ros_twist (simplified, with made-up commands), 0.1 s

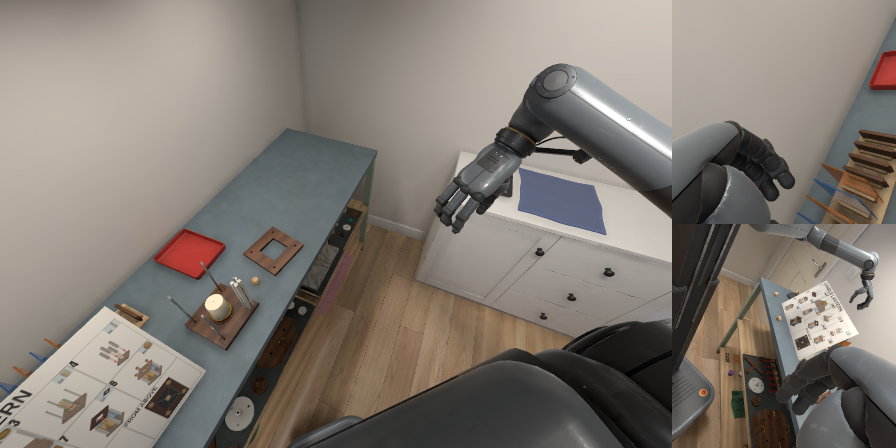R 370 -400 405, -1 0 -100, -17 99 1, 64, tips 17 6 124, 27 87 125, 6 87 125, -16 87 121. L 426 551 299, 0 0 -100, -97 -25 0, 39, tips 17 -19 123, 26 -74 124, 6 -75 124, -15 -76 121. Base. Camera 123 -27 803, 61 -23 -76, -35 -94 0

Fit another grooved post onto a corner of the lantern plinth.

right_twist: {linear: {x: 0.000, y: 0.000, z: 0.000}, angular: {x: 0.00, y: 0.00, z: 0.00}}
right_gripper: {position: 0.064}
right_thumb: {thumb_x: 0.000, thumb_y: 0.000, thumb_z: 0.000}
right_index: {index_x: 0.000, index_y: 0.000, index_z: 0.000}
right_middle: {middle_x: 0.000, middle_y: 0.000, middle_z: 0.000}
right_ring: {ring_x: 0.000, ring_y: 0.000, ring_z: 0.000}
left_twist: {linear: {x: -0.090, y: 0.246, z: -0.089}, angular: {x: -0.07, y: -0.04, z: 0.56}}
left_gripper: {position: 0.039}
left_thumb: {thumb_x: 0.000, thumb_y: 0.000, thumb_z: 0.000}
left_index: {index_x: 0.000, index_y: 0.000, index_z: 0.000}
left_middle: {middle_x: 0.000, middle_y: 0.000, middle_z: 0.000}
left_ring: {ring_x: 0.000, ring_y: 0.000, ring_z: 0.000}
cmd_vel: {linear: {x: 0.000, y: 0.000}, angular: {z: 0.00}}
